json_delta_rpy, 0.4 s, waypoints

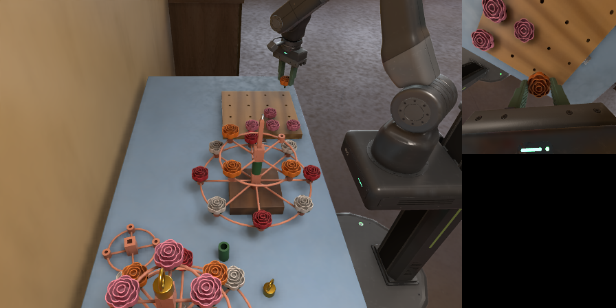R 322 -372 128, 0 0 -100, 63 -78 0, 39. Base. Camera 571 662 727, -4 -73 -68, -100 4 2

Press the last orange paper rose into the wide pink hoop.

{"arm": {"position": {"x": 27.9, "y": 133.0, "z": 53.4}, "rotation": {"roll": 0.1, "pitch": 0.0, "yaw": 0.0}}, "base": {"forward": -0.1, "left": -0.2, "turn_left": 0.0}}
